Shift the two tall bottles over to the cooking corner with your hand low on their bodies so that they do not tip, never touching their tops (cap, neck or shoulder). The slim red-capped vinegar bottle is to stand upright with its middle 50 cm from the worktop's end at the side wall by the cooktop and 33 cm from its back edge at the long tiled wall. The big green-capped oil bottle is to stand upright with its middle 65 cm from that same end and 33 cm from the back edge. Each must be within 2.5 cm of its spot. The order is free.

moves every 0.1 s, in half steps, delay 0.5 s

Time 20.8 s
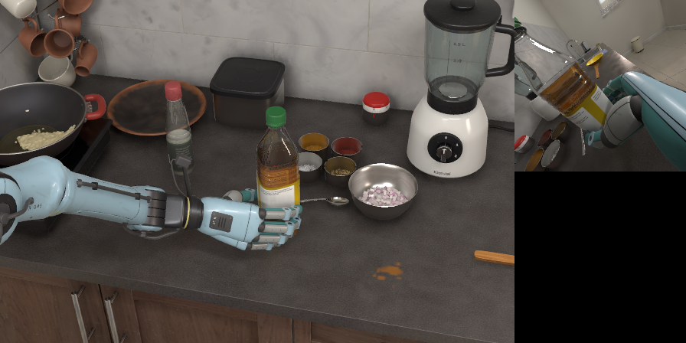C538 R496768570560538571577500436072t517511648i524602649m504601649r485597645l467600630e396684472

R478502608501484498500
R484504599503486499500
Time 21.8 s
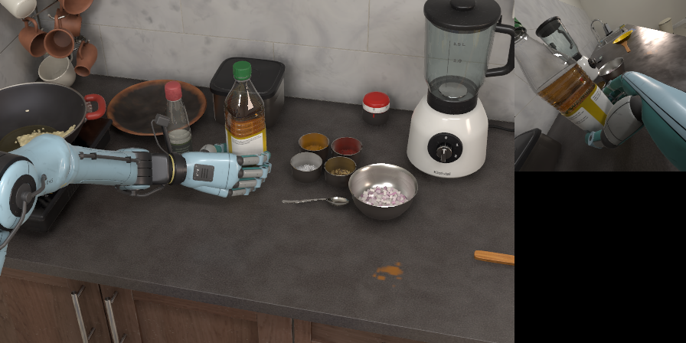C538 R482770611544538581588500452072t517511648i524602649m504601649r485597645l467600630e396693492

R499496497
hold
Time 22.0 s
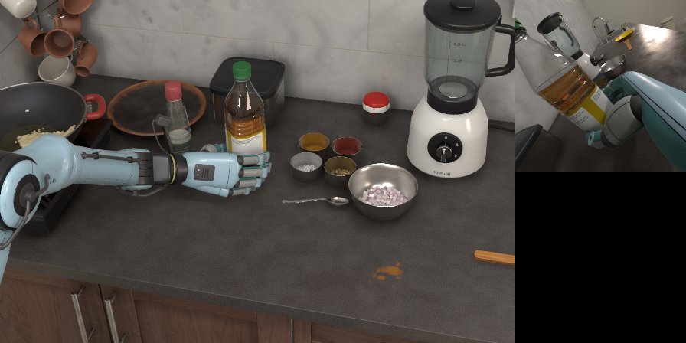C538 R481772614543538582589500454072t517511648i524602649m504601649r485597645l467600630e396695494

hold
hold
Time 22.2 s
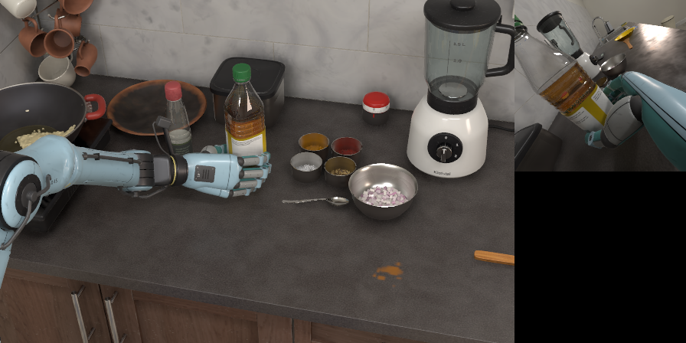C538 R482773615543538582589500454072t517511648i524602649m504601649r485597645l467600630e397696495

hold
hold
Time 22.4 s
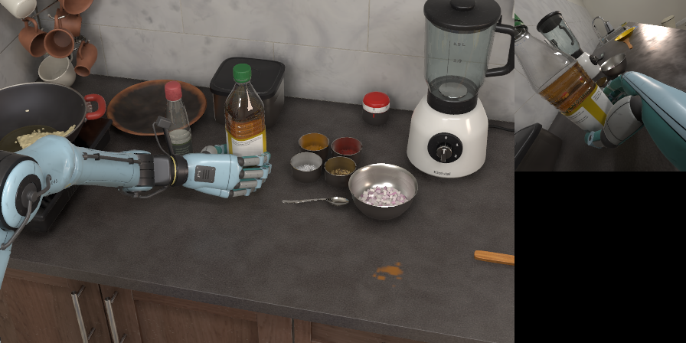C538 R482773615543538582589500454072t518511648i524602649m504601649r485597645l467600630e397696495

R499494497
hold
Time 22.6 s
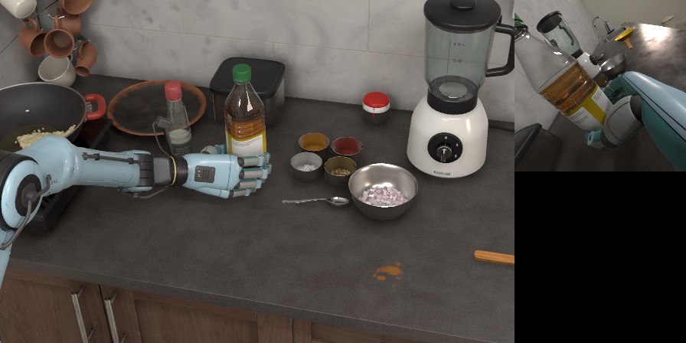C538 R482773614543538582589500454072t518511648i524602649m504601649r485597645l467600630e397696495

hold
R499498497t503513499i500493500m500496499
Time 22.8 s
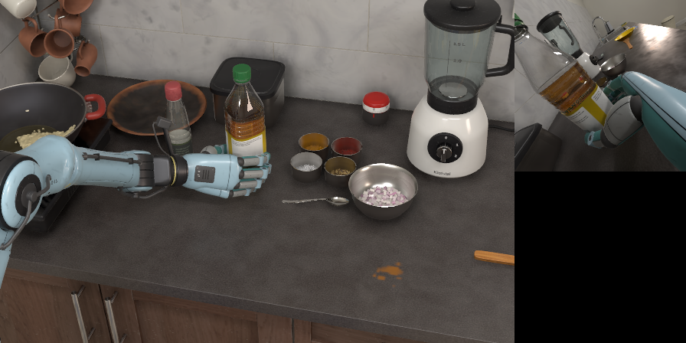C538 R482773614543538582589500454073t518511648i524602649m504601649r485597645l467600630e397696495

Rt501500500i500499500m500499500r500500501
R498498495t500499500i500501500m500501500r500501500l500501500
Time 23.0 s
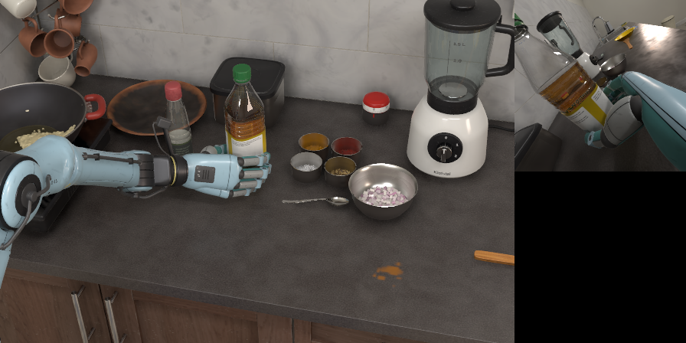C538 R482773614543538582589500454073t518511648i524602649m504601649r485597645l467600630e397696495

hold
Rt501501500i500501500m500501500r500502499l500502500
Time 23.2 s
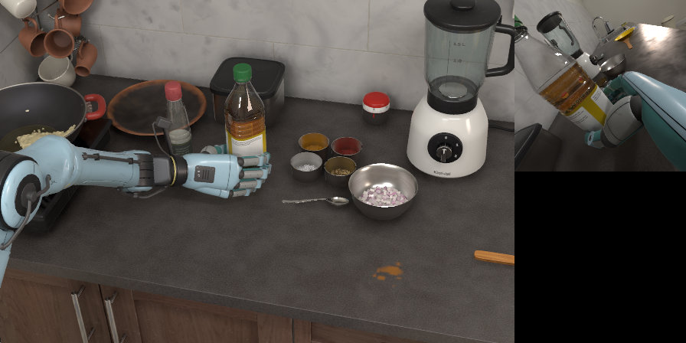C538 R482773614543538582589500454073t518511648i524602649m504601649r485597645l467600630e397695495

R497502497t501501500m500501500r500502500l500502500
R491500484t501497500i500504500m500505500r500505500l500505500
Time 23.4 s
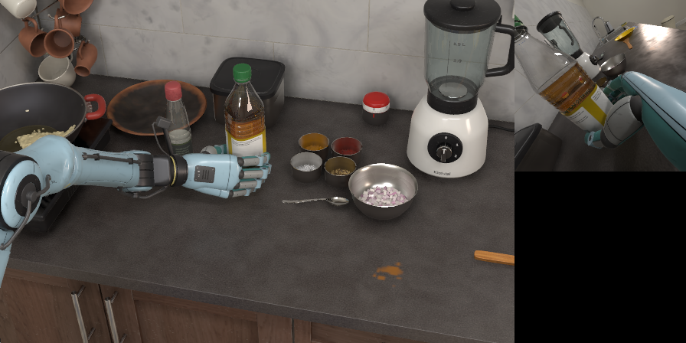C538 R481773614543538582589500454073t518510648i524602649m504601649r485597645l467600630e396695495

R482494465t501492500i500508500m501509500r500512500l501507499
R468484440t500488500i501511500m501511500r500515500l501509498
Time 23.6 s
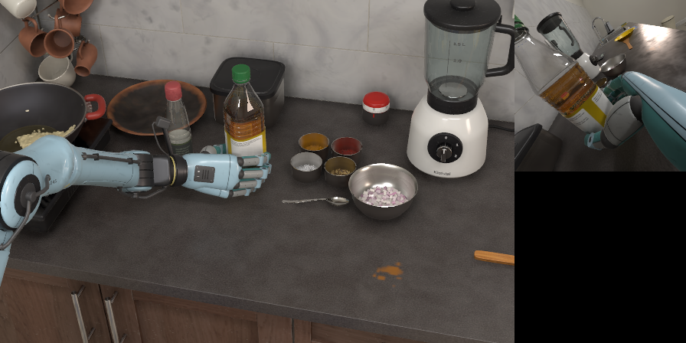C538 R481772614543538582589500454077t517508648i524604649m504602649r485597645l467600630e396695495

R457474420t500489500i501510500m500510500r500514500l500509497
R451466407t500493500m500507500r501510500l499510496
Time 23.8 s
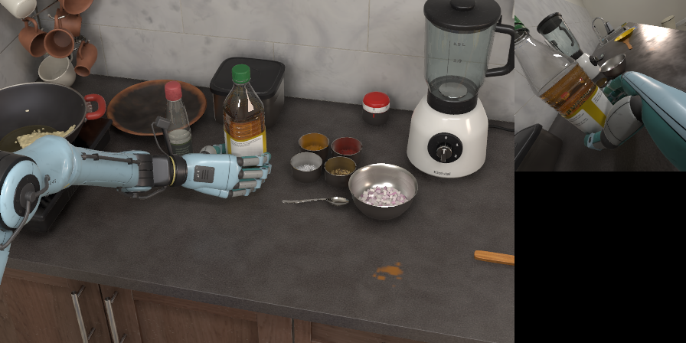C538 R481772614543538582589500454079t517507648i524605649m504603649r485598644l467601630e396695495

R450460400
R451454403
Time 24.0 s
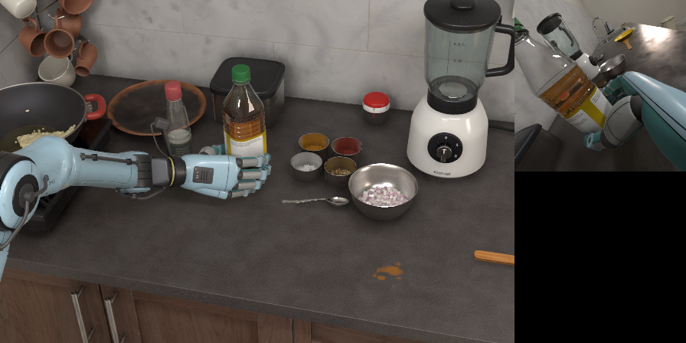C538 R481772612543538582589500454083t518506648i524607649m504606649r485601645l467605630e396695494

R453454408
R461462426
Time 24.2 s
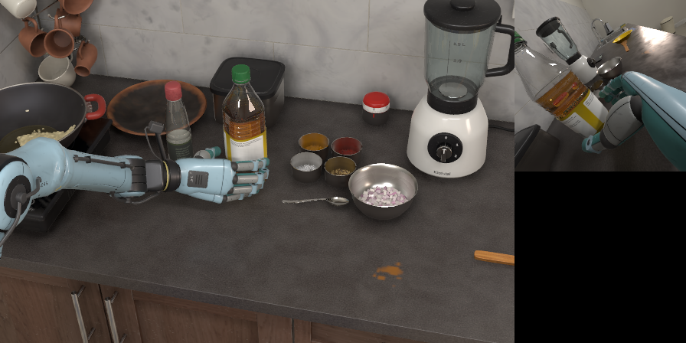C538 R478771607543538582589500454099t518497648i525615649m505613649r485612645l468611628e394692490

R472472446
R485484468
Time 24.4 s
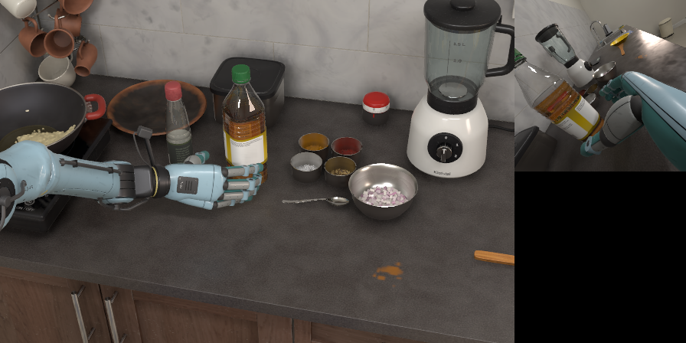C538 R473768599543537582589500454108t518493648i525619649m505618649r485618645l467617626e391688483

hold
hold
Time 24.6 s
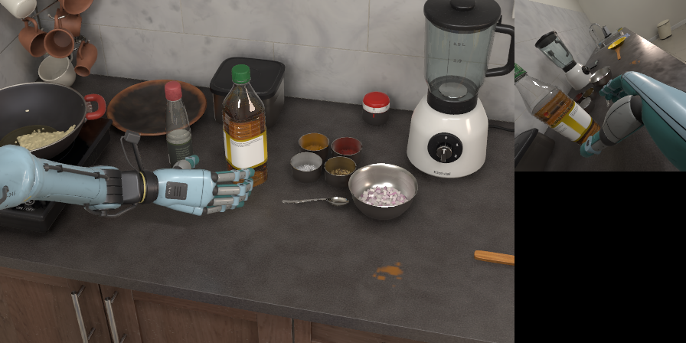C538 R469764590543537582589500454108t518493648i525619649m505618649r485620645l467618625e388684475

hold
hold
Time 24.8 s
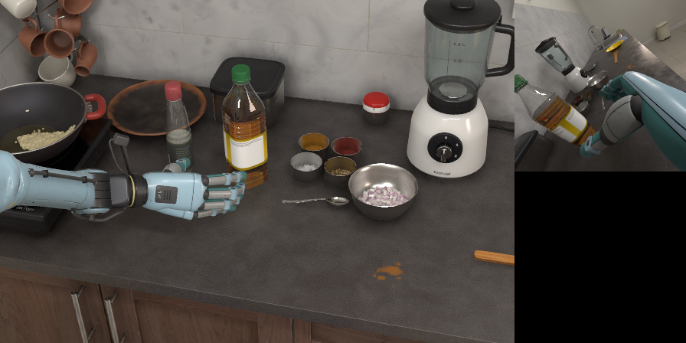C538 R466760584543537582589500454108t518492648i525619649m505618649r486620645l467619625e385680467

hold
hold
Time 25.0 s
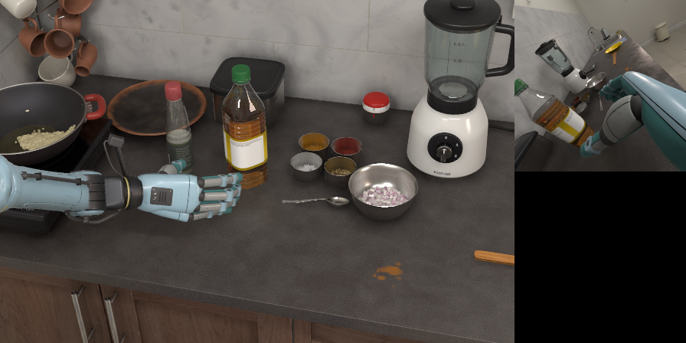C538 R464759581543538582589500454108t518492648i525619649m505618649r486620645l467619625e383679463

hold
hold
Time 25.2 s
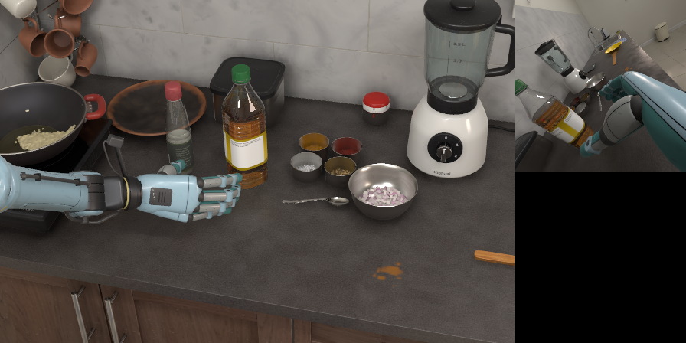C538 R464759581543538582589500454108t518492648i525619649m505618649r486620645l467619625e383679463

hold
hold
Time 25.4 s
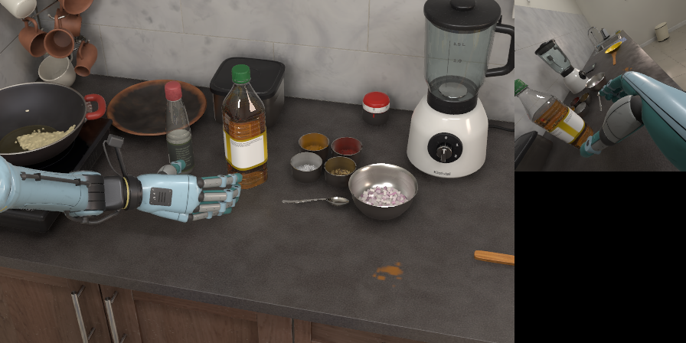C538 R464759581543538582589500454108t518492648i525619649m505618649r486620645l467619625e383679463

hold
hold
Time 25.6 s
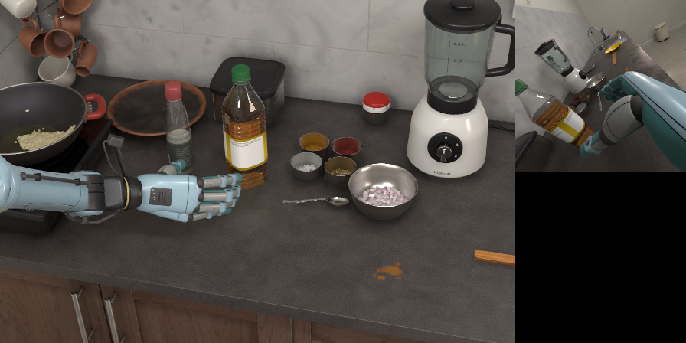C538 R464759581543538582589500454108t518492648i525619649m505618649r486620645l467619625e383679463

hold
hold
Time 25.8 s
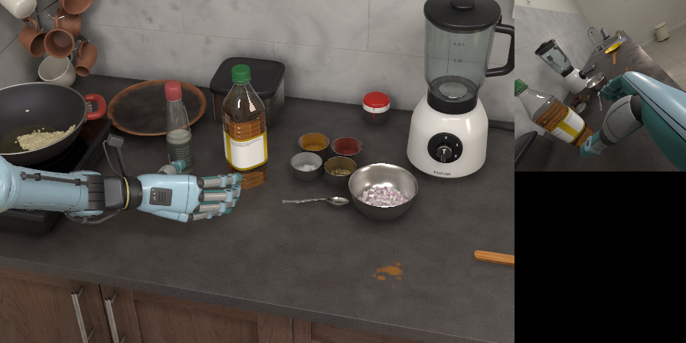C538 R464759581543538582589500454108t518492648i525619649m505618649r486620645l467619625e383679463

done
